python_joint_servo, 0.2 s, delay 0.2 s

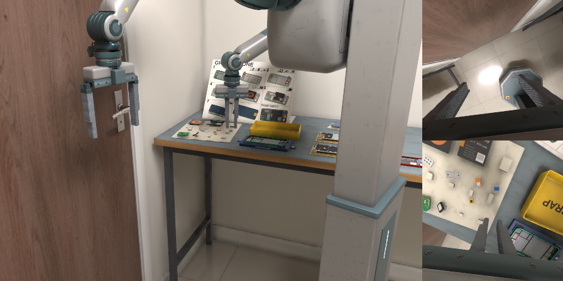R joints 73 49 -109 104 -110 63 -66, 527 -299 58, -1 0 -100, -79 -61 0, 21. L joints 114 -24 142 126 -84 -44 -95, 465 319 218, 0 0 -100, 0 -100 0, 128. Torso joints 909. Base. Camera -365 922 534, 60 -73 -34, -77 -63 0
right.servo_j([1.272, 0.855, -1.902, 1.811, -1.926, 1.093, -1.150])
right.gripper.move(0.021)
left.servo_j([1.986, -0.411, 2.477, 2.203, -1.470, -0.767, -1.655])
left.gripper.move(0.128)
torso.move(0.909)
base.move(0.000, 0.000, 0.000)

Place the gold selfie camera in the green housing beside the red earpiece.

right.servo_j([1.278, 0.717, -1.907, 1.538, -1.817, 1.043, -1.568])
left.servo_j([1.989, -0.413, 2.478, 2.208, -1.468, -0.768, -1.659])
